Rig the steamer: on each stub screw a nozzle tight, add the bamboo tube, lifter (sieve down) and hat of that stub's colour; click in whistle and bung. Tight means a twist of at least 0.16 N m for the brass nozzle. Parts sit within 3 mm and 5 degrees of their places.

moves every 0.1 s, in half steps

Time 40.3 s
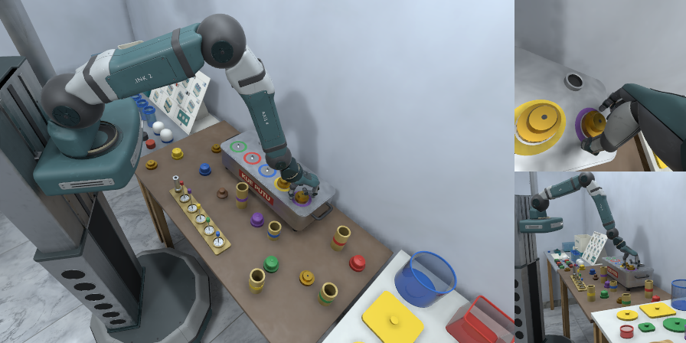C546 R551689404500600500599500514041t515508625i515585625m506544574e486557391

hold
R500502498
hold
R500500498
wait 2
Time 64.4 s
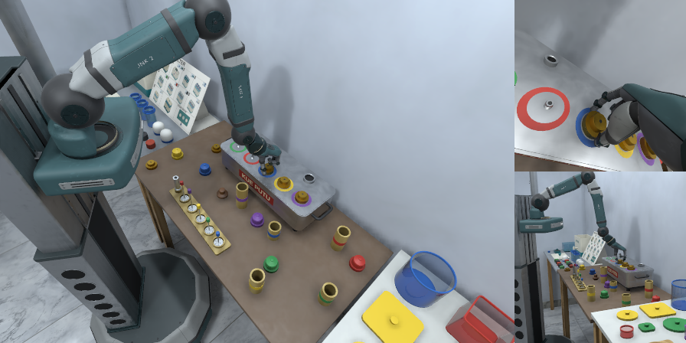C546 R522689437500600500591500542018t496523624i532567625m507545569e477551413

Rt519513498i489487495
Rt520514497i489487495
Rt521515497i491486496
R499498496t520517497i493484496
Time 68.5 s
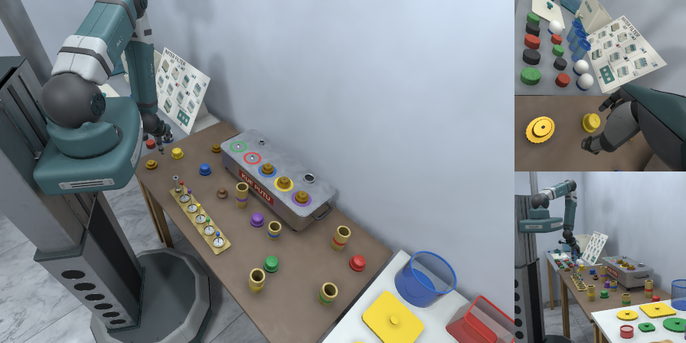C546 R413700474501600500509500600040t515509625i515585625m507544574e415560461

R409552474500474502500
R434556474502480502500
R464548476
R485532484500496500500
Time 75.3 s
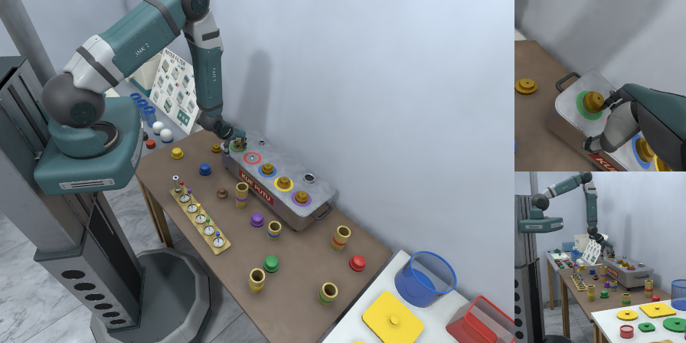C546 R489689459500600500575500567044t515509624i513592625m507544570e464548431

R455500492500492500500i503491500m500499504
R456500513498488500500i505492501
R467500532498488500500i504497501
R481502541500490500500i503501501
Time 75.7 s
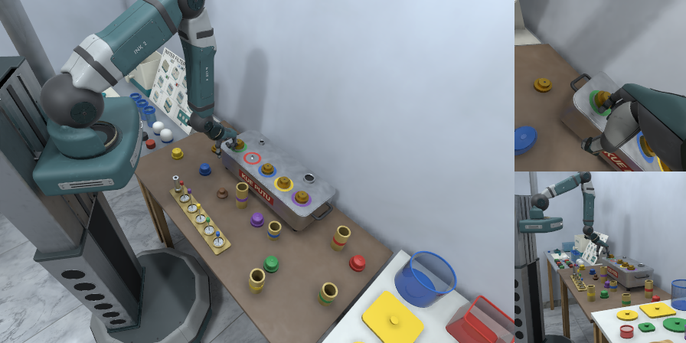C546 R481689459500600500571500571037t515508624i516578625m507543574e461548434

R497502542500492500500i502505501
R512502539i501507500
R527500535i500511500
R540500525500504500500i500514500
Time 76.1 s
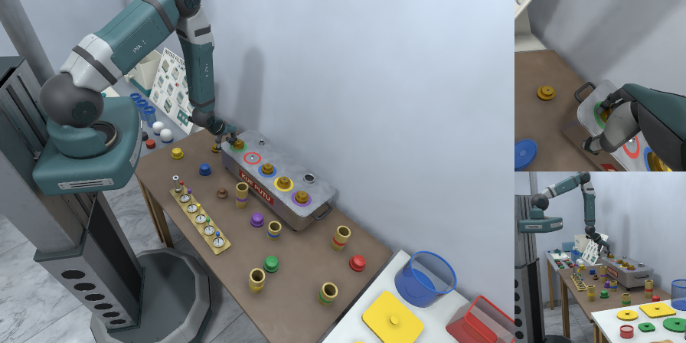C546 R482689467500600500568500574035t515509624i520575625m507543574e459549436

R546500506500508500500i498515500
R546500485500510500500i496511500
R533500470500510500500i495503500
R518500463500510500500i496498500
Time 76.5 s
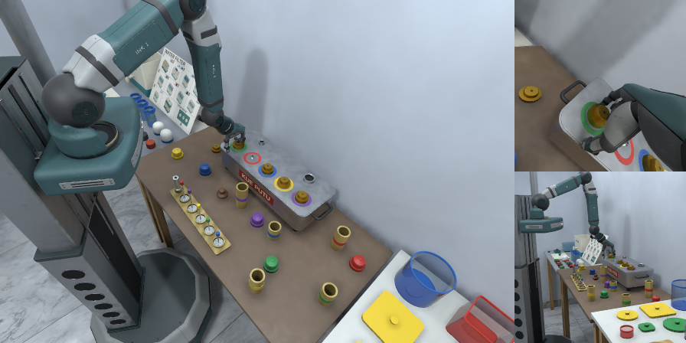C546 R489689467500600500571500571045t515509624i518594625m507543574e462549433

R503500460500508500500i496494500
R491500457i497491500
R477500466i498488500
R464500478500498500500i500488501
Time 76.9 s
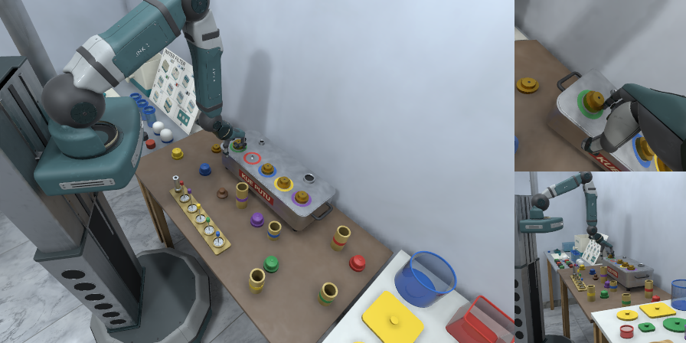C546 R488689458500600500574500567044t515509624i512592624m507543574e464549431

R458500495500494500500i502488501
R458498514500490500500i503490501
R469500530500488500500
R482500537500488500500i502500500
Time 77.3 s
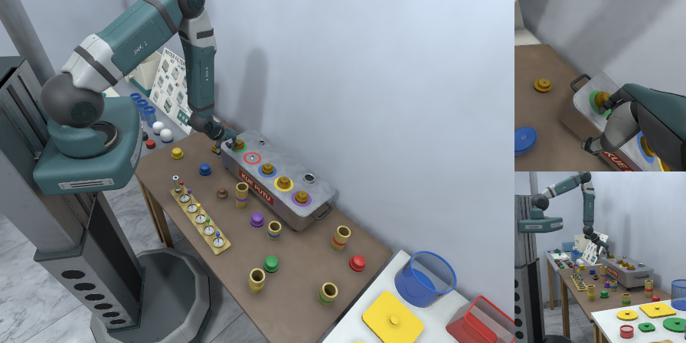C546 R482689458500600500572500570037t515508624i514579625m507543574e461548434

R497500540i502504500
R512500539500496500500i501507500
R525500534i500511501
R538500524500502500500i499515501
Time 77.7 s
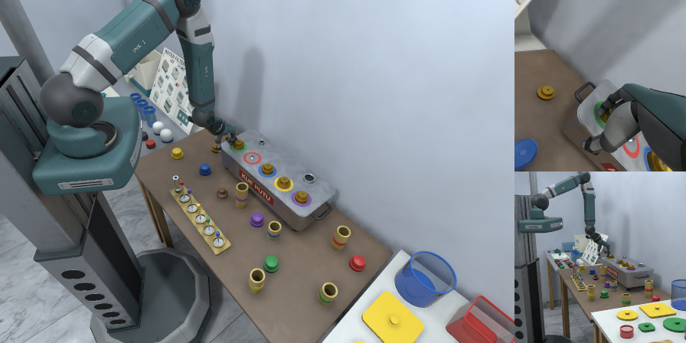C546 R481689466500600500568500574033t515509624i518571624m507543574e459549436

R547500508500508500500i498519501
R552502489500510500500i495521500
R542502466500512500500i493511499
R523500458500512500500i495502499
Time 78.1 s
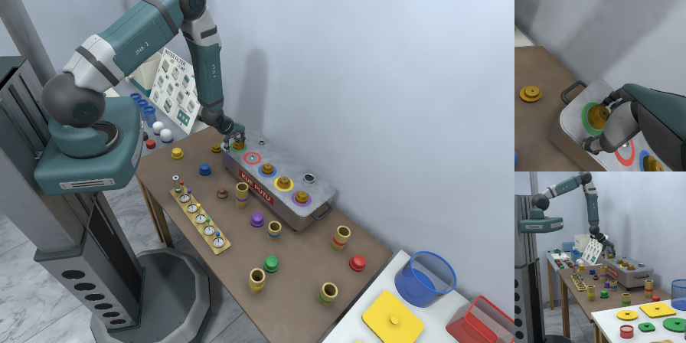C546 R489689467500600500570500571045t515509624i517593625m507543574e462549434

R503498458i497497500
R492500461500506500500i499495500
R492500478i500492501
R496500491500500500500i502490501
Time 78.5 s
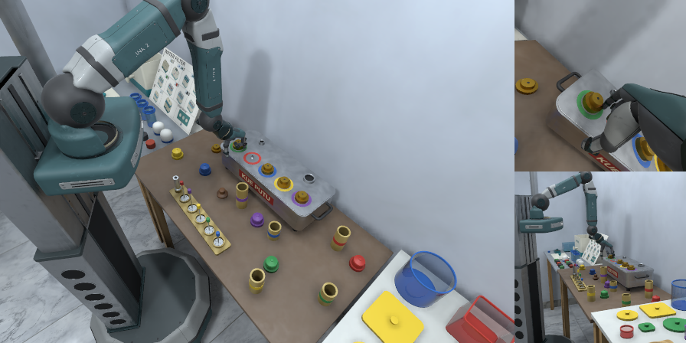C546 R489689459500600500575500567045t515508624i512594624m507543574e464548431

Ri502490501
Ri503490500
Ri503491500
hold
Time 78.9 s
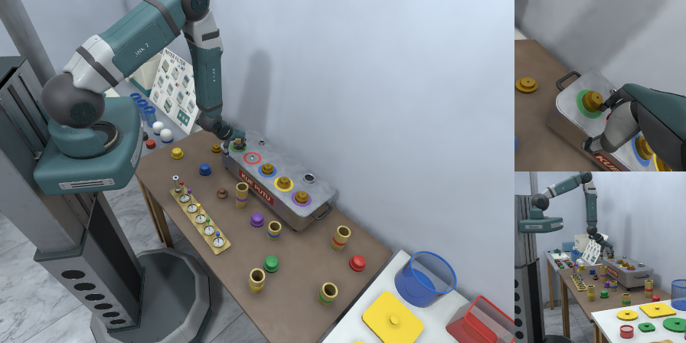C546 R489689459500600500575500567041t515508624i513585625m507543574e464548431

Ri503495501
Ri503496501
R488500497i503497501
R475500493
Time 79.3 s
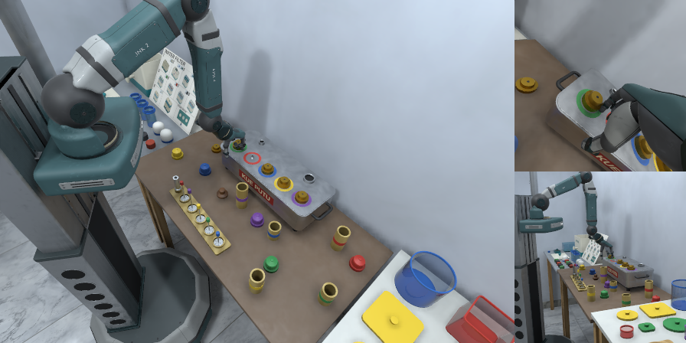C546 R489689458500600500575500567040t515509624i514583625m507543574e464548431

R464500494500494500500i503498500
R462500506500492500500
R468500518500490500500i502502500
R476500528500490500500
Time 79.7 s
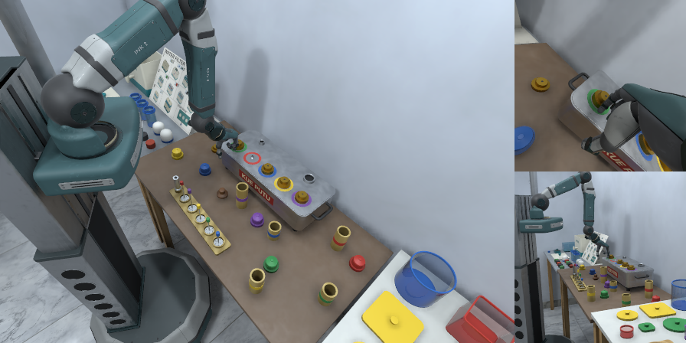C546 R483689457500600500572500569037t515509624i516579625m507543574e462548433

R487500534500490500500i501505501
R497500540500492500500i500507501
R512500539i500509500
R523500536i499513500
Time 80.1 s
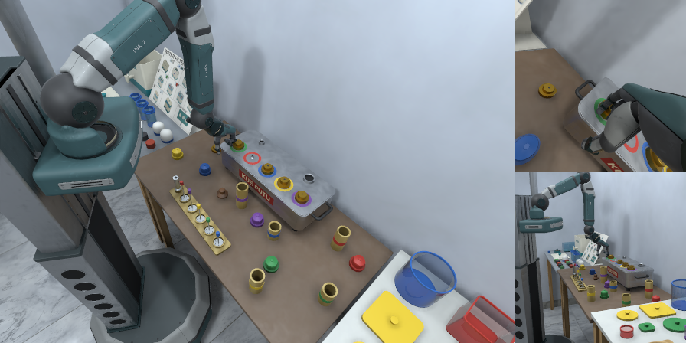C546 R480689464500600500568500573035t515509624i518574626m507543574e459548436

R535500526500502500500i499516500
R544500514500506500500i498519499
R552502505502508500500i496516498
R558500506502508500500i494514498
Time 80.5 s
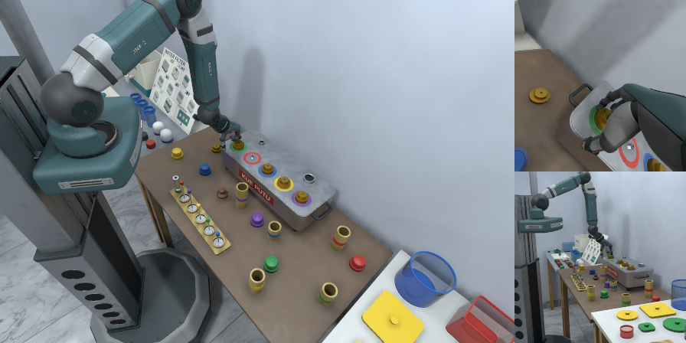C546 R486689469500600500569500572042t515509624i520588626m507543574e460549435

R546500506500506500500i494508499
R520498502i497496500
R504498499i499491501
R500500500i500491501
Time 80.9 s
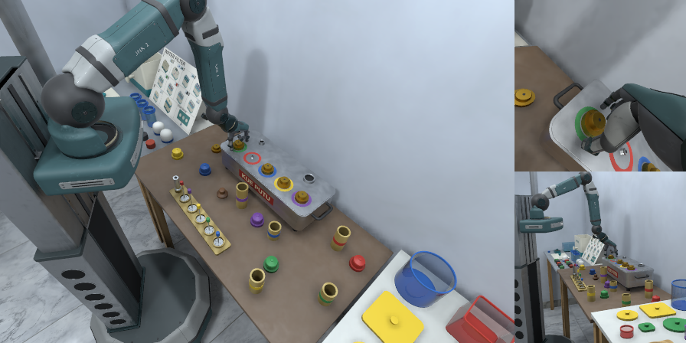C546 R492689470500600500571500570043t515508624i514590625m507543574e462550434

Rt500501500i501497500
Rt500504500i501495500
Ri500495500
Rt500504500i500494500
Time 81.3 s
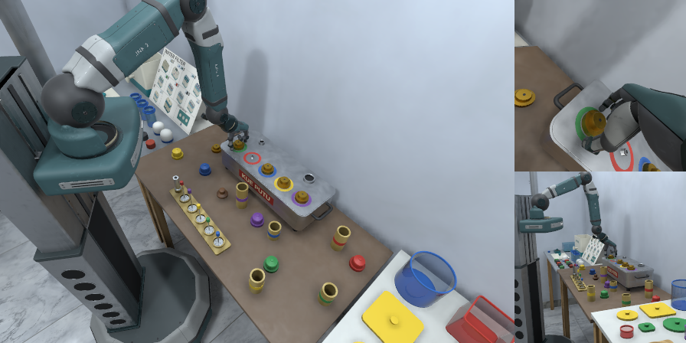C546 R492689470500600500571500570037t515511624i515584625m507543574e462550434

Rt500503500i500495500
Rt500503500i500495500
Rt500503500i500495500
R500498498t500504500i500495500
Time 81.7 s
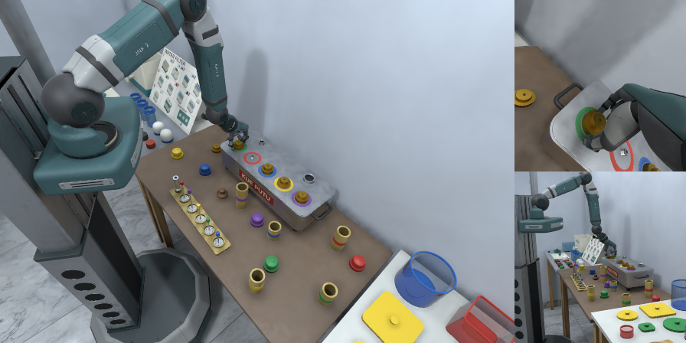C546 R492689470500600500571500571032t515514624i515578625m507543574e462550434

Rt500504500i500495500
R500500498t500504500i500501500
Rt500503500i500497500
Rt501508499i501490499m500500498
Rt501514498i502483497m500500497
Rt501514498m500500497
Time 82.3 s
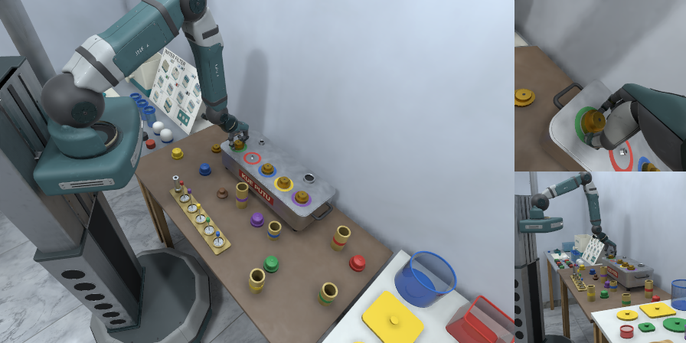C546 R493689470500600500571500570027t515517624i515575625m507543573e462550434

Rt501516497i502483496m500500497
Rm500500497
Rm500500497
Rm500500497
hold
Rm500500497
hold
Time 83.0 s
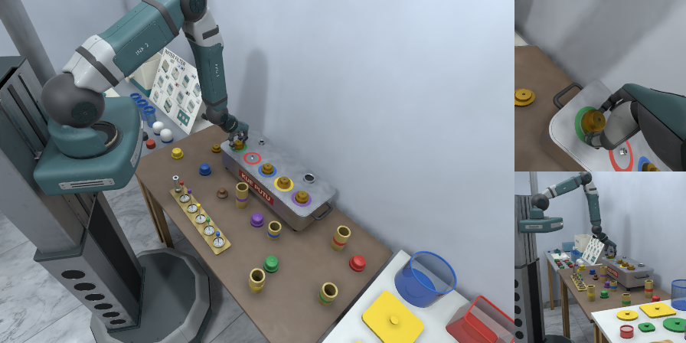C546 R493689470500600500571500570026t515518624i515575625m507543566e462550434

hold
Ri502483497m500501498
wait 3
Rt501514498i501486498m500500501
Rt500500499i500500499m500500502
Rt500495500i501505500m500500503
Rt494496500i506504500m500500503
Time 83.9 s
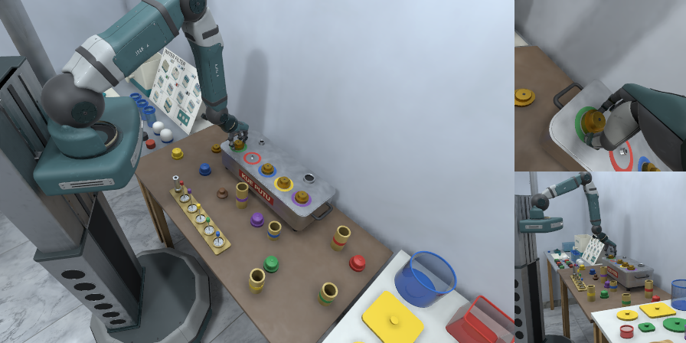C546 R493689470500600500571500570029t515517624i515577625m507544565e462550434

Rt486500500i514500500
Rt480506500i519494500m500500502
Rt482509499i517491500
Rt492511500i508490500m500500502
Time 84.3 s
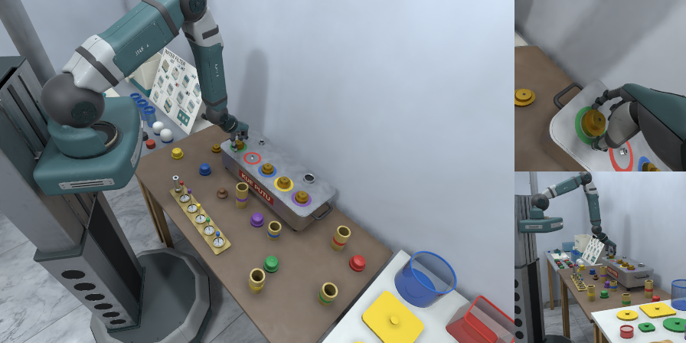C546 R492689470500600500571500570028t499517624i532576626m507544567e462550434

Rt503515501i497486499
Rt511518500i491483496
R500500500t514512500i490485496m500500501
Rt514510500i491487496
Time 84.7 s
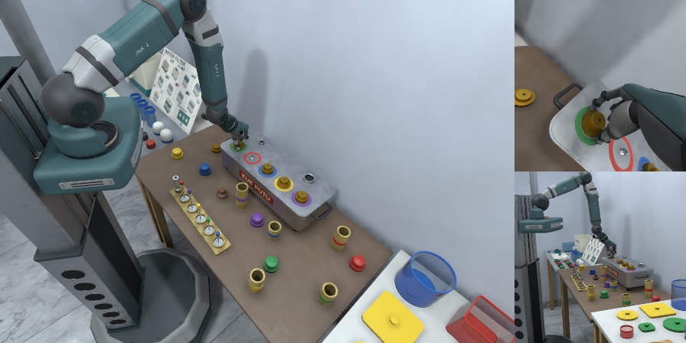C546 R493689470500600500571500570013t496528625i535567625m507544569e462550434

Rt515509499i490487496
Rt516510499i489488496
Rt518510498i488488496
Rt520511498i488488496
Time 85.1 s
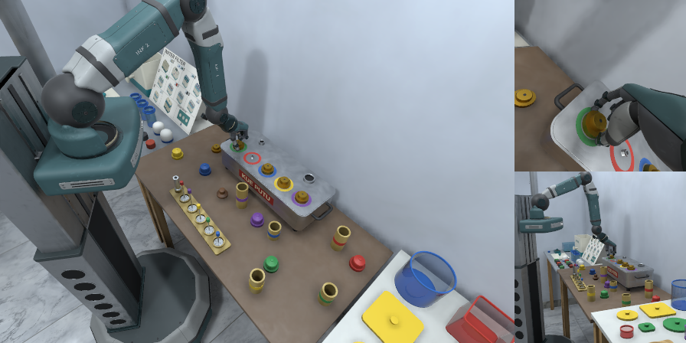C546 R492689470500600500571500571017t496525623i529569625m507544570e462550434

Rt522512498i490487496m500500501
Rt523514498i490486496
Rt524515498
Rt521514499i494487497
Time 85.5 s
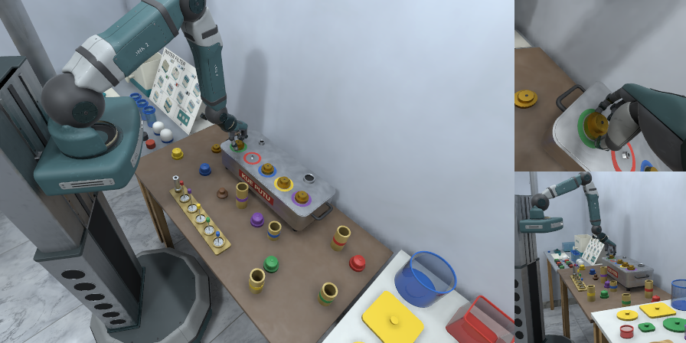C546 R492689471501600500570500572022t497521622i518572625m507544570e461550435

Rt520508500i497493498
Rt519497502i496503500
R504498493t519493502i496507500
hold
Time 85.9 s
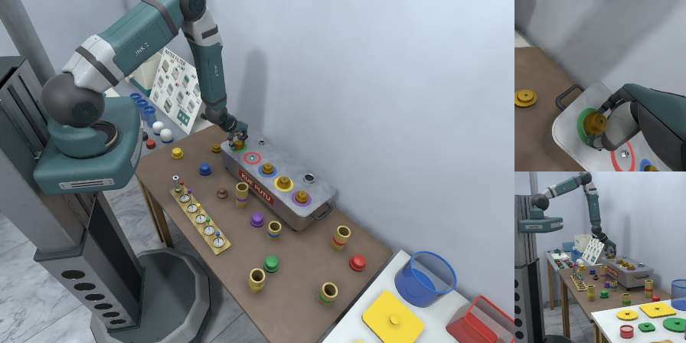C546 R492689471500600500570500571029t513516624i514577626m507544570e461550435

Rt503497500i500503500
R505500495i501501500
Rt498499500i502500500
Rt500501500i499500500
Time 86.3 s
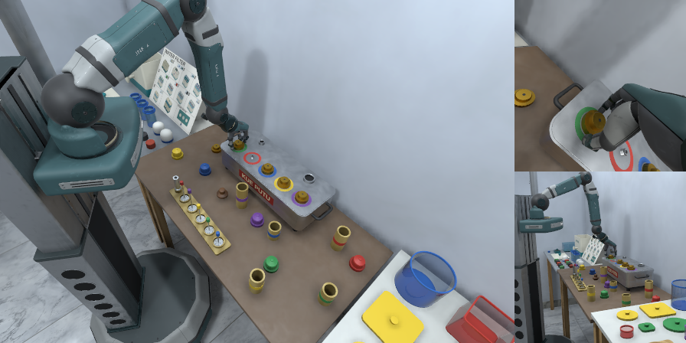C546 R493689470500600500571500570033t516513624i515579626m507544570e462550434

Rt499500500i500501500m500500503
Rt499500500m500499504
Rt499498500i501502500
R500488500t499495500i501505500
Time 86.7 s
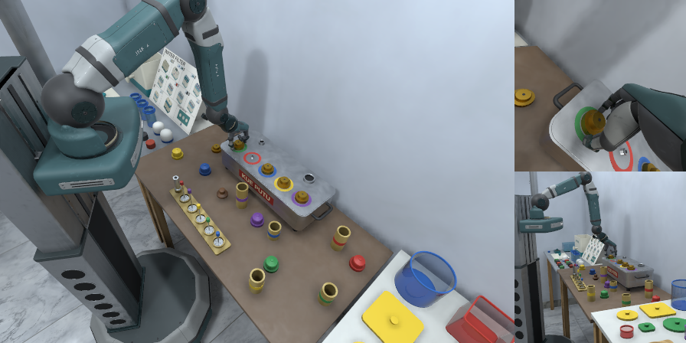C546 R493689470500600500571500570034t515513624i515581626m507543574e462550434

R498472500
R484466515500496500500
R465470538500490500500
R447490558500482500500
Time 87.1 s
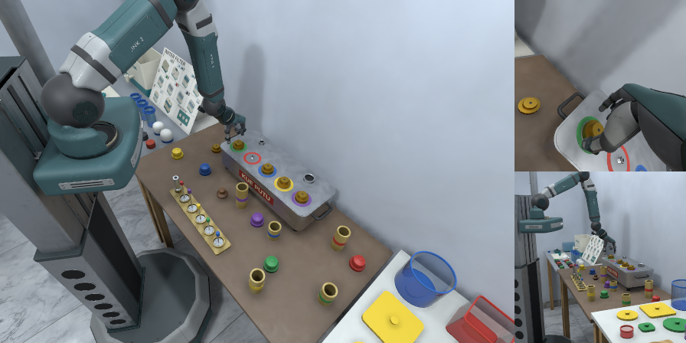C546 R488682475500600500567500574040t515509624i515585626m507543574e458545434

R434512572500478500500
R428528577500478500500
R428536577500478500500
R432548569500480500500
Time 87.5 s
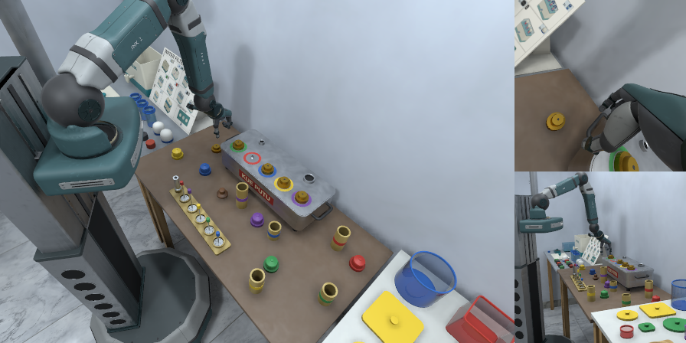C546 R475688489500600500555500583040t515509624i515585626m507543574e450550444

R440562563502482500500
R458580544502488500500
R479594522
R492582507
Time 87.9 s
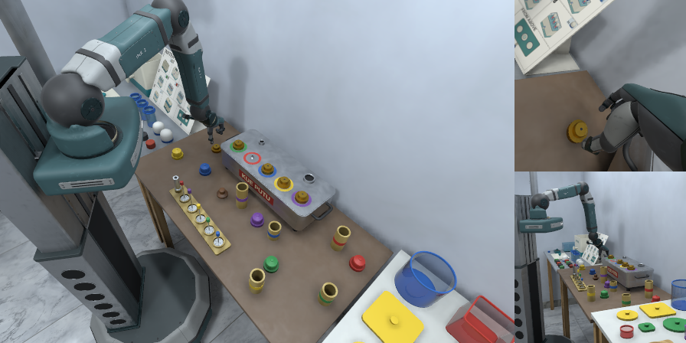C546 R466704498500600500548500588040t515509624i515585626m507543574e447566453

R496558499
R498532500
hold
hold
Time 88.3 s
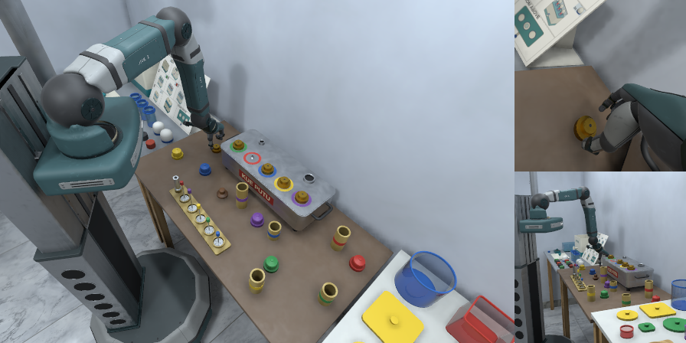C546 R466712498500600500548500588040t515509624i515585626m507543574e447574455

hold
R500520498t500504500i500498500
R500540498498498500500t500506500i500496500
R500540498i500496500
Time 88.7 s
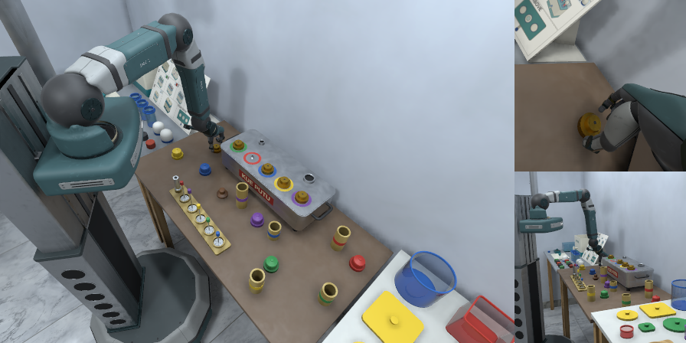C546 R466717498500600500547500588036t515512624i515583626m507543574e447578455

R500526498t500504500i500495500
R500512498t500503500i500495500
Rt500503500i500495500
R500500500t500498500i500495500
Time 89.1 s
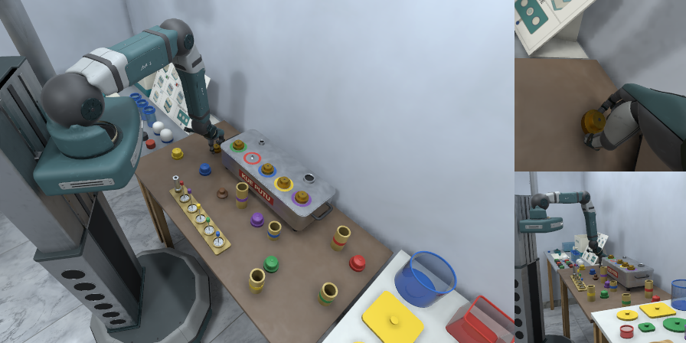C546 R466720498500600500547500588029t515516624i515576626m507543574e448581455

Ri500495500
Rt500501500i500498500
Rt501508499i501494499m500500499
Rt501514498i501488497m500500497
Rt501517497i501485496
Rm500500497
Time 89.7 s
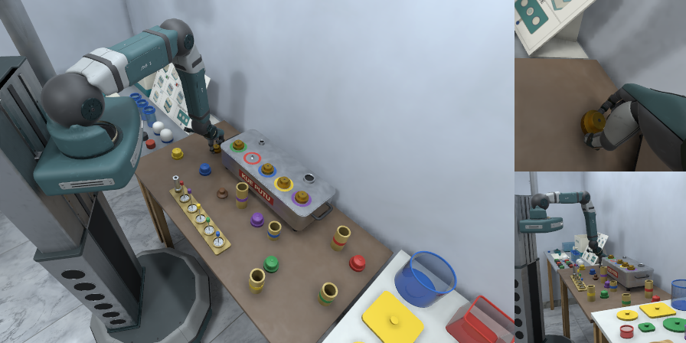C546 R466720498500600500547500588026t515517624i515573625m507543572e448581455

Rt501517497i502485497m500500497
Rm500500497
Rm500500497
Rt501516498i502484497m500500497
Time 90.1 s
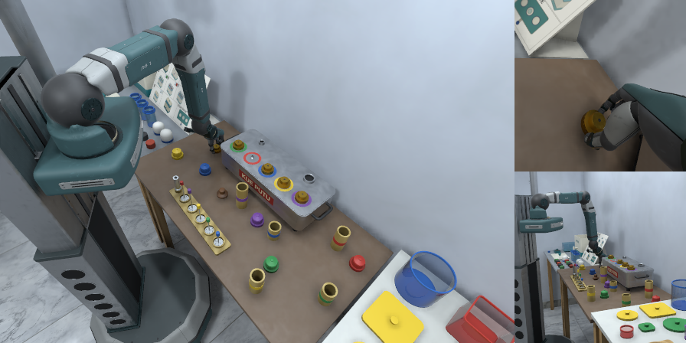C546 R466720498500600500547500588026t515517624i515573625m507543569e448581455

R500496500
R500482500m500500497
R500464500
R500434500
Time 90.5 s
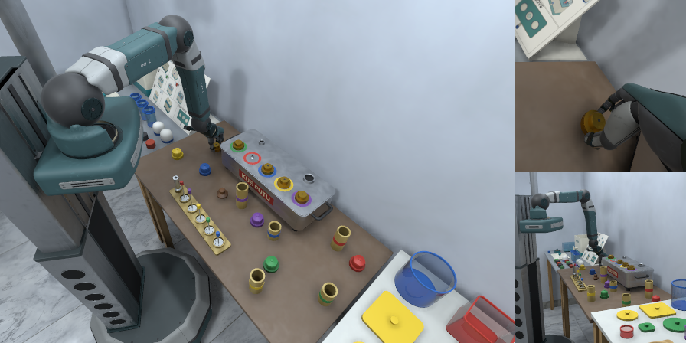C546 R466717498500600500547500588026t515517624i516573625m507543565e447578455

R500408500t501516497m500501498
R500394500
R503394497
R511398486500504500500
